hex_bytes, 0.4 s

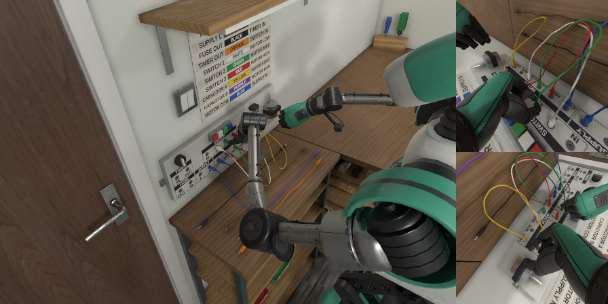R 166 650 980, -25 50 83, -85 29 -44, 7, tips 15 31 124, 16 63 125, 6 43 74, -10 40 66, -21 39 60. L -40 654 866, -72 59 37, -66 -41 -63, 4, tips 17 -32 124, 16 -58 126, 6 -45 63, -10 -43 56, -22 -41 51. Base. Camera 831, -6 63 78, 100 9 0

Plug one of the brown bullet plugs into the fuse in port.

8F97A98389337B9A2AEBB80080080080080080080080080080080080080080080090291B53462081658FEAE7E781380E7F47D17FC80181286880782583F7FA81B8427FC800800
